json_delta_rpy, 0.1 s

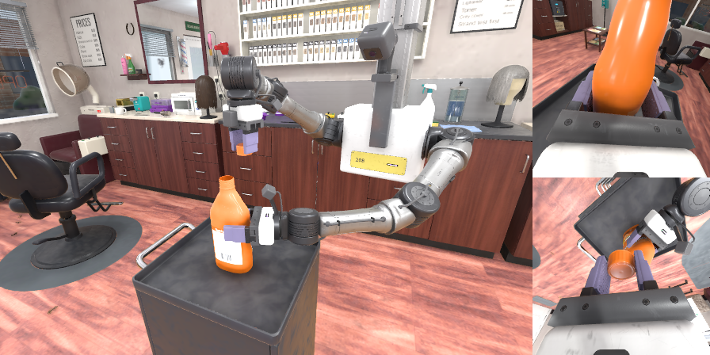R 651 -204 1102, 0 0 -100, 20 98 0, 39. L 745 -177 930, 50 -86 0, -86 -50 0, 67. Base. Camera 1153 223 1272, -76 -54 -36, -57 82 -3

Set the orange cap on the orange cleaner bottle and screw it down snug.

{"right": {"grip": 0.35}, "left": {"position": {"x": -0.3, "y": -0.2, "z": 2.0}, "grip": 0.66}}
